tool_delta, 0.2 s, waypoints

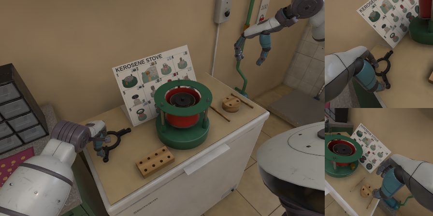R 336 397 735, 0 100 0, -75 0 66, 56, tips 22 19 153, 34 96 155, 9 96 155. L -279 640 508, 0 100 7, 9 7 -99, 39, tips 21 -17 153, 22 -99 154, 8 -55 92. Camera 720, -4 66 75, 100 5 0

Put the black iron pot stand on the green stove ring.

R500500500500500500501t500500500i500500500m500500500 L498500501500500500501t500500500i500499500m500500500
